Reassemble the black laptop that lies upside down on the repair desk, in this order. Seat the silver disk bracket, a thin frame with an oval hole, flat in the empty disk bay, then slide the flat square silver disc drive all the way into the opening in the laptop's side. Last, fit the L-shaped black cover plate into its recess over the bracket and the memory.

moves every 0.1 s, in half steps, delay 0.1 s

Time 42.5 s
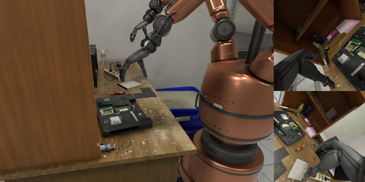C524 R503535531499600500406499467081t513490603i518589604m503590605r489590602e590449533 L495556418500600500595500533081t513510603i518411604m503411605r489410602e584467431

hold
R500504500 L500504500
R500514500e500516500 L500514500e500516500
R502528499e502532499 L500528500e502530499
R502542499e500542500 L502542499e500542500
R500550500e496544501 L500550500e496546501
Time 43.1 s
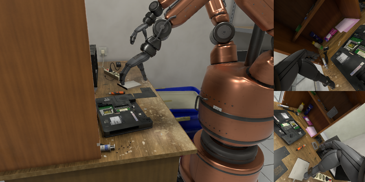C524 R503540531499600500406499467081t513490603i518589604m503590605r489590602e590453533 L495560418500600500595500533081t513510603i518411604m503411605r489410602e584471431

R500550500e496544501 L500550500e496546501
R500542500e500542500 L500542500e500542500
R500540500e500542500 L502540499e500542500
R501542502e500542500 L502542499e500542500
R500540500e500542500 L501540502e500542500
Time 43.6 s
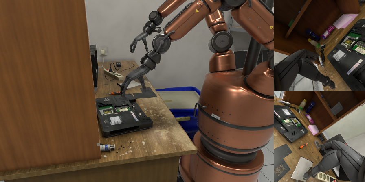C524 R503553531499600500406499467081t513490603i518589604m503590605r489590602e590465533 L496573418500600500595500533081t513510603i518411604m503411605r489410602e583483432

R500540500e500540500 L501540502e500540500
R502538499e500540500 L500538500e500540500
R502538499e502540499 L500538500e500540500
R500530500e506540498 L500530500e504536499
R500516500e506528498 L500516500e506524498
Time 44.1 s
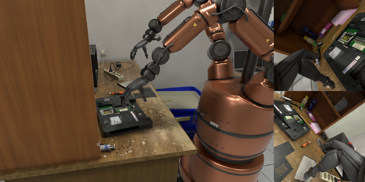C524 R503564531499600500406499467081t513490603i518589604m503590605r489590602e590476533 L496584418500600500595500533081t513510603i518411604m503411605r489410602e583494432

hold
hold
hold
hold
hold
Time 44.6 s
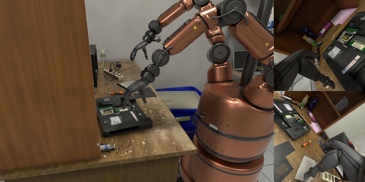C524 R503565531499600500406499467081t513490603i518589604m503590605r489590602e591479533 L495585418500600500595500533081t513510603i518411604m503411605r489410602e584497431

Rt504502501i500502499
Rt528520501i501511495m500507499r500503499
Rt548546491i503519490m500518495r499510496
Rt546568474i504528480m500527490r497520490
Rt516576461m500526487r497523486
Rt489559466i502514487m500519488
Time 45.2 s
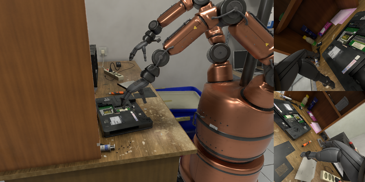C524 R503565531499600500406499467066t559527597i520606595m503606601r488600598e591480533 L495586418500600500595500533081t513510603i518411604m503411605r489410602e584497431

Ri501506494m500511492r498513489
Rt489510495i501501499m501504497r499507494
Rt496498504i502497503m501480512r499496503
Rt493492510i502488510m501432512r502455518
Rt486487513i502481514m501411479r505418498
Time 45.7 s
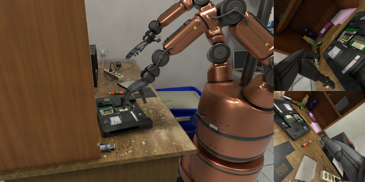C524 R503565531499600500406499467023t550584565i522617586m504622593r486619585e591480533 L495586418500600500595500533081t513510603i518411604m503411605r489410602e584497431

Rt479485511i502485510m500431455r506423464
Ri501491505m501471456r502454451
Rt490495502i500492504r500489464
Rt497498500i499493503m500500493r501499488
Rt499498500m500500495r500501495
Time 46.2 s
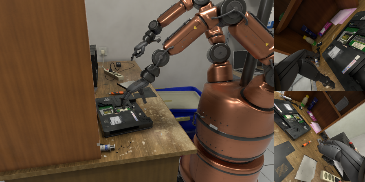C524 R503565531499600500406499467000t528568579i525598600m505533559r491531555e591480533 L495586418500600500595500533081t513510603i518411604m503411605r489410602e584497431

R496504499r500500497 L501502496
R487510499499502502500 L500506485500502500500
R470520498499506504500 L499514469501504498500
R448534494498510507500 L500524448501508496500
R433544490498512509500 L499532432501510496500
